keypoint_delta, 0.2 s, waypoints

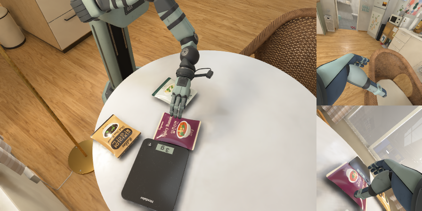R 34 638 454, -15 86 -49, -27 -51 -82, 71, tips 13 -2 104, 18 81 105, 3 81 105, -11 81 102. L 372 505 1061, 55 51 -66, -65 -23 -72, 81, tips 13 10 103, 18 -89 104, 3 -89 105, -11 -90 102. Camera 1449, -6 80 60, 100 7 0

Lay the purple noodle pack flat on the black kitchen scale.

R503513507494495485497495499t500507501i500497501m500498500r500497500 L500500500500500500500500500
